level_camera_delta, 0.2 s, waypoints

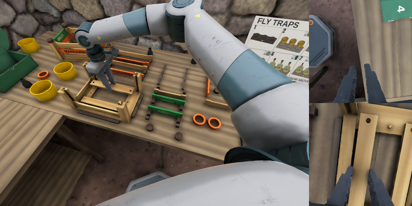R -223 508 472, 6 100 -2, -28 0 -96, 33. L -514 341 99, 0 100 0, -96 0 28, 18. Base. Head -18 54. Camera 559, 0 81 58, 100 0 0

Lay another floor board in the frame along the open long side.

R500507500500500500490 L500500500 B500500500
